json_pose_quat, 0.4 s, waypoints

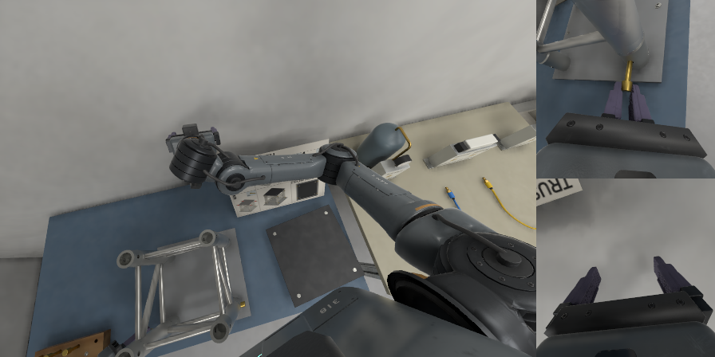R 580 2 1159, 77 -7 -63, 22 96 16, 94. L 186 487 782, 22 -70 -68, -84 23 -50, 17. Base. Camera 209 -27 1613, 32 -18 -93, -49 -87 0
{"right": {"position": [0.580, 0.002, 1.159], "rotation": [0.430, 0.135, 0.892, 0.027], "gripper": 0.094}, "left": {"position": [0.186, 0.487, 0.782], "rotation": [0.102, 0.488, -0.776, 0.387], "gripper": 0.017}, "base": [0.000, 0.000, 0.000]}

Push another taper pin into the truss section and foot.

{"right": {"position": [0.580, 0.003, 1.158], "rotation": [0.427, 0.133, 0.894, 0.022]}, "left": {"position": [0.177, 0.454, 0.782], "rotation": [0.102, 0.488, -0.775, 0.388], "gripper": 0.011}}
